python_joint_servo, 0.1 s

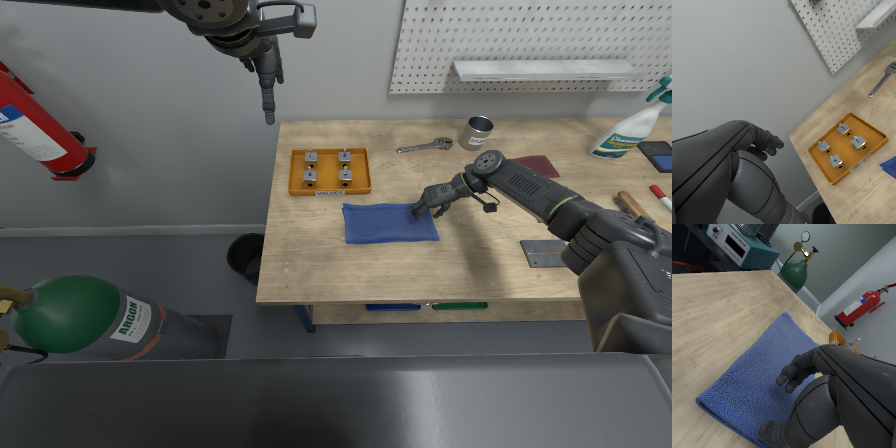R joints 53 42 -73 54 117 -66 -99, 523 -267 43, 0 6 -100, -3 100 6, 40, tips 13 13 105, 20 66 106, 5 66 105, -8 34 56, -18 33 50. L joints 134 35 -115 117 86 -69 82, 492 86 432, 0 0 -100, -100 0 0, 81, tips 13 10 103, 18 -89 104, 3 -90 105, -11 -90 102, -24 -88 86. Torso joints 898. Camera 122 -2 673, 51 -1 -86, -2 -100 0
right.servo_j([0.925, 0.739, -1.281, 0.946, 2.042, -1.160, -1.719])
right.gripper.move(0.040)
right.move_thumb(0.013, 0.013, 0.105)
right.move_index(0.020, 0.066, 0.106)
right.move_middle(0.005, 0.066, 0.105)
right.move_ring(-0.008, 0.034, 0.056)
right.move_little(-0.018, 0.033, 0.050)
left.servo_j([2.336, 0.603, -2.005, 2.034, 1.492, -1.201, 1.425])
left.gripper.move(0.081)
left.move_thumb(0.013, 0.010, 0.103)
left.move_index(0.018, -0.089, 0.104)
left.move_middle(0.003, -0.090, 0.105)
left.move_ring(-0.011, -0.090, 0.102)
left.move_little(-0.024, -0.088, 0.086)
torso.move(0.898)

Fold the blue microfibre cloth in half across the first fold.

right.servo_j([0.915, 0.670, -1.313, 0.812, 2.081, -1.154, -1.814])
right.gripper.move(0.044)
right.move_thumb(0.013, 0.011, 0.105)
right.move_index(0.020, 0.068, 0.105)
right.move_middle(0.005, 0.068, 0.105)
right.move_little(-0.018, 0.032, 0.051)
left.servo_j([2.336, 0.603, -2.005, 2.036, 1.492, -1.202, 1.426])
